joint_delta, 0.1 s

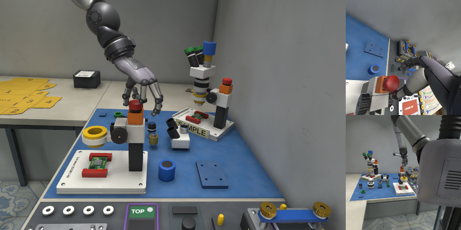R joints 139 20 -68 112 30 -8 20, 199 -596 211, 1 0 -100, -29 -96 0, 67, tips 6 -4 103, 20 75 105, 6 75 105, -8 34 55. Torso joints 825. Base. Camera -253 -768 413, 89 19 -42, 24 -97 7

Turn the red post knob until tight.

R492503513478494495495503t505498500i500500500m500500500r499499499 B500500500
